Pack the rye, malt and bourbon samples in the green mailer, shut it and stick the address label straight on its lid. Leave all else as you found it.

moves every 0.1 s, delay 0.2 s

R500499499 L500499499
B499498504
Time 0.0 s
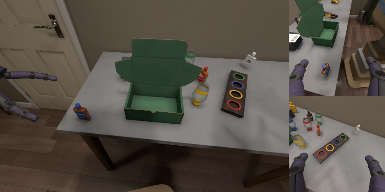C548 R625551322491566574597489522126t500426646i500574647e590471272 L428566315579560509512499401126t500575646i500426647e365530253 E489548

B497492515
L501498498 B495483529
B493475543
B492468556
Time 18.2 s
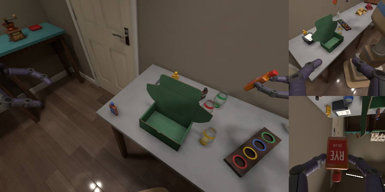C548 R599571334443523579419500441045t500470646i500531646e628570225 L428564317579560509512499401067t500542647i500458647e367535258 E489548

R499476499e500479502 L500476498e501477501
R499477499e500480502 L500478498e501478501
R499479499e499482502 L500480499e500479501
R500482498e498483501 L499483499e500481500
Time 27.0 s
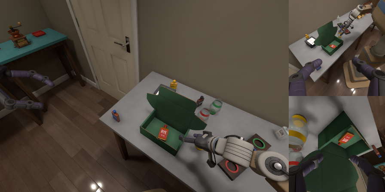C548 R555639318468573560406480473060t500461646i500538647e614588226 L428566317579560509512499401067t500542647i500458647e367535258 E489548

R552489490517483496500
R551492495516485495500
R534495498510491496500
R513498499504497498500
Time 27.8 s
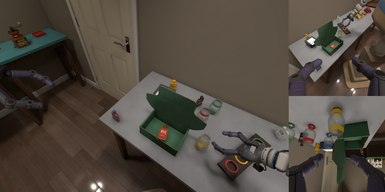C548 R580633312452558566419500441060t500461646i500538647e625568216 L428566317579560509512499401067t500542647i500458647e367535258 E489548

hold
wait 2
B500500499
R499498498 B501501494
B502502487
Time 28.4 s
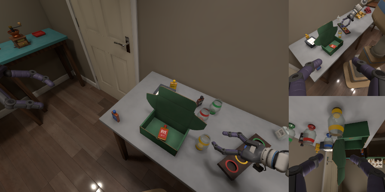C548 R580633312452558566419500442060t500461646i500538647e625568216 L428566317579560509512499401067t500542647i500458647e367535258 E489548

R500499499 B503503479
B503504472
B504505465
B505506459
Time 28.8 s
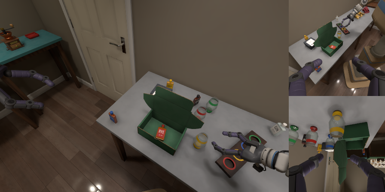C548 R580633312452558566419500442060t500461646i500538647e625568216 L428566317579560509512499401067t500542647i500458647e367535258 E489548

B507507452
B507508446
B508509440
B508510436
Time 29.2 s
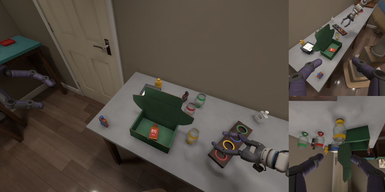C548 R580633312452558566419500442060t500461646i500538647e625568216 L428566317579560509512499401067t500542647i500458647e367535258 E489548

B509510431
B510510426
B511511422
B511512419
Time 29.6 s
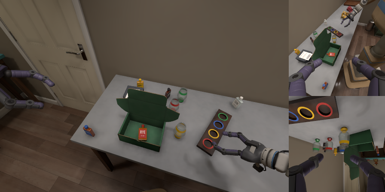C548 R580633312452558566419500442060t500461646i500538647e625568216 L428566317579560509512499401067t500542647i500458647e367535258 E489548

B511512416
B511512415
B512513413
B512512414
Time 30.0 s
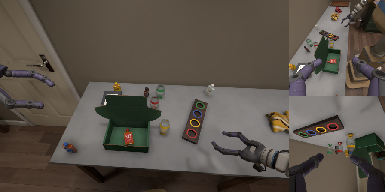C548 R580633312452558566419500442060t500461646i500538647e625568216 L428566317579560509512499401067t500542647i500458647e367535258 E489548

B512512411
B512512413
B512513414
B511512417
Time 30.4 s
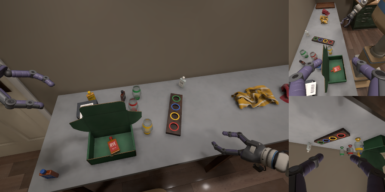C548 R580633312452558566419500442060t500461646i500538647e625568216 L428566317579560509512499401067t500542647i500458647e367535258 E489548

B511512418
B511511420
B510511425
B509510429
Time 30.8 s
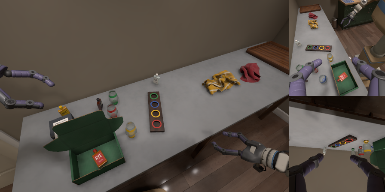C548 R580633312452558566419500442060t500461646i500538647e625568216 L428566317579560509512499401067t500542647i500458647e367535258 E489548

B509510432
B508509438
B508509441
B507508448
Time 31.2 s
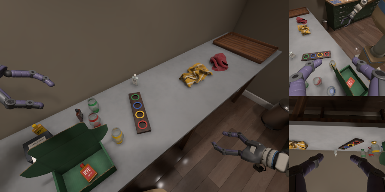C548 R580633312452558566419500442060t500461646i500538647e625568216 L428566317579560509512499401067t500542647i500458647e367535258 E489548

B506506456
B505505461
B504505468
B503504474
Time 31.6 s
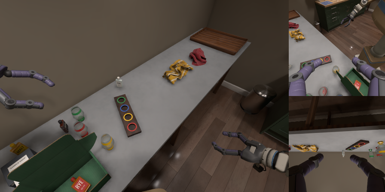C548 R580633312452558566419500442060t500461646i500538647e625568216 L428566317579560509512499401067t500542647i500458647e367535258 E489548

B502503482
B501502490
hold
hold
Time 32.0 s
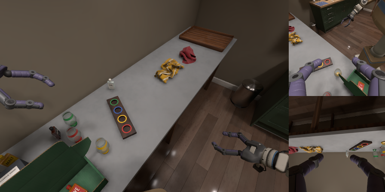C548 R580633312452558566419500442060t500461646i500538647e625568216 L428566317579560509512499401067t500542647i500458647e367535257 E489548

hold
Rt500502500i500498500 L486517496505495504500e488504478
Rt500512500i500488500 L472534494509490508500e479508459
L463541492509490510500e482508459
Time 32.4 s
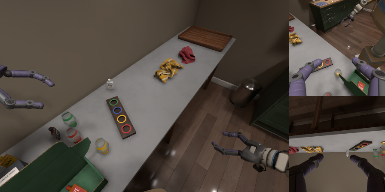C548 R580633312452558566419500442060t500462646i500538647e625568216 L426568317578562512514502401067t500542647i500458647e365535255 E489548

Rt500512500i500488500 L461540493505492510500e490506472
Rt500502500i500497500 L461539496502495512500
Rt500506499i500491498 L462538497500497514500
Rt500501500i500498500 L463538496500499517500
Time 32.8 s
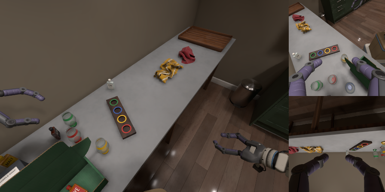C548 R580633312452558566419500442034t500475646i500526647e626568217 L410586316566571526524513404067t500542647i500458647e360538243 E489548

Rt500506499i500492498 L463538494500500519500
Rt500502501i500499501 L463537491499502521500
Rt500504499i500495499 L462537489499503522500
Rt500499500i500502501 L462535489498504523500
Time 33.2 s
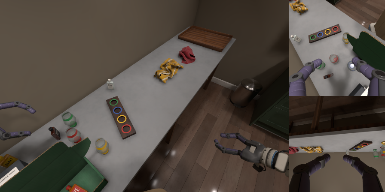C548 R580633312452558566419500442026t500478645i500520646e625568216 L395601314549583526521518404067t500542647i500458647e360539241 E489548

Rt500499500i500501500 L461534487497504523500
Ri500502501 L460533486496505523500
L460532485495506522500
L460532486495507521500
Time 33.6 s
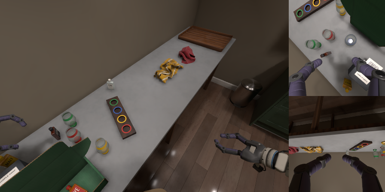C548 R580633312452558566419500442025t500479646i500520646e625568216 L378617309521595521509520402067t500542647i500458647e360541242 E489548

L460532486494507521500
L460533487494507520500e505509512
L460536489494507519500
L461537491494507519500
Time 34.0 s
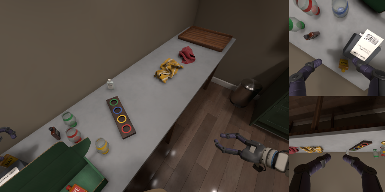C548 R580633312452558566419500442026t500478646i500521647e625568216 L358633303491599511492511401067t500542647i500458647e362545245 E489548

L465536492494507517500
L478522495496505511500
L493507498
hold
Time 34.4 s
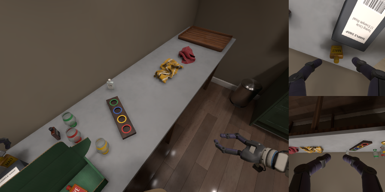C548 R580633312452558566419500442026t500478646i500521647e625568216 L343647300470595505482500402067t500542647i500458647e365551250 E489548

hold
hold
hold
L501499500
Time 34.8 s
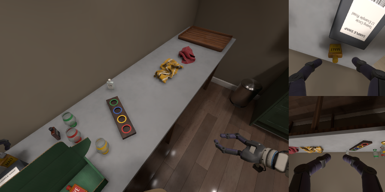C548 R580633312452558566419500442026t500478646i500521647e625568216 L343647300469595505481500402067t500542647i500458647e365551251 E489548

L502499501
hold
hold
L500501500
L494515501501501500500
